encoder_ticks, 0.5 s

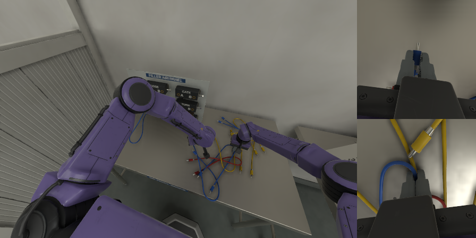R joints 91 22 57 64 86 70 -159, 606 -174 12, 4 0 -100, -3 -100 0, 5. L joints 116 1 39 96 -73 -67 141, 534 87 80, 38 31 -87, 56 -83 -5, 13. Torso joints 823. Base. Head 20 46. Camera 124 27 690, 65 24 -72, 34 -94 0
3081,2299,2692,2781,3025,2840,242,5,3371,2063,2491,3138,1218,1291,3652,13,823,0,0,2048,2275,2570

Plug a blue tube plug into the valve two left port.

3077,2297,2691,2775,3025,2838,242,0,3532,2316,2396,3335,1083,1296,3333,0,822,0,0,2048,2274,2571
